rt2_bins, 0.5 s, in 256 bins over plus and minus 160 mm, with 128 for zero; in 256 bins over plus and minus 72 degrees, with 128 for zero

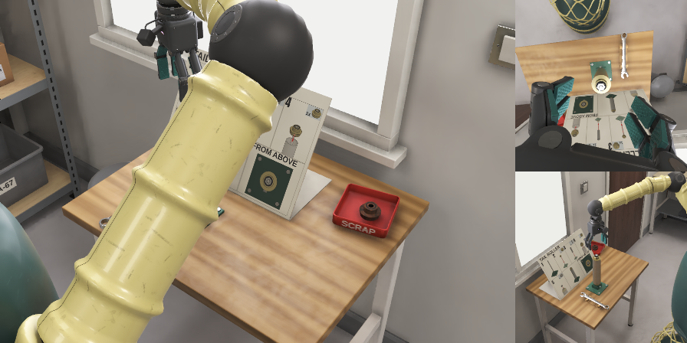R 584 327 356, 0 -1 -100, 8 100 -1, 94. Camera 115 -625 962, 45 65 -62, 83 -56 1

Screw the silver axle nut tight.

0 128 128 149 128 128 128 0
